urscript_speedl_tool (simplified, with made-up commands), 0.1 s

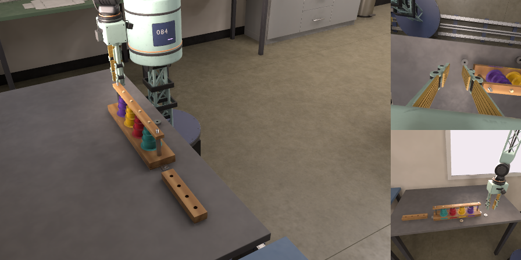R -321 679 1405, 0 100 0, 46 1 -89, 44. Base. Camera 1574, -1 56 83, 100 1 0

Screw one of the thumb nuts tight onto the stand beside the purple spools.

speedl(in_tool([0.017, 0.081, 0.071, 0.01, 0.05, -1.41]), a=5)
rq_move(192)
set_base([0.000, 0.000, 0.00])
